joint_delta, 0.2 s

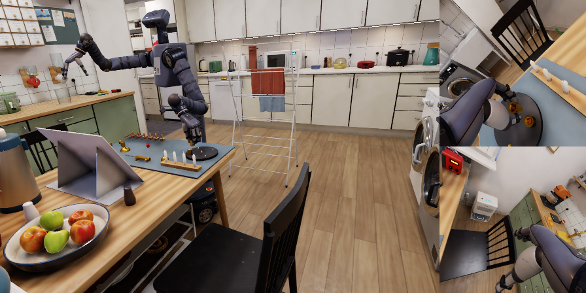R joints 85 19 -57 90 50 -103 55, 607 -60 1187, 0 0 -100, 100 0 0, 96, tips 15 -12 123, 21 106 124, 4 106 125, -13 107 122, -28 104 102. L joints -15 21 49 109 -8 -98 63, 218 640 852, 0 0 -100, 33 -94 0, 18, tips 15 -31 124, 23 -63 125, 6 -64 125, -10 -43 56, -22 -42 51. Torso joints 739. Base. Camera 719 1753 1270, -48 -80 -35, -84 53 -7

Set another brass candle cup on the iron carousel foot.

R501500500499501500499500t500500500 L544521527430451457567485t500486496i499506498m500508497r501500500l501501501 B500500500
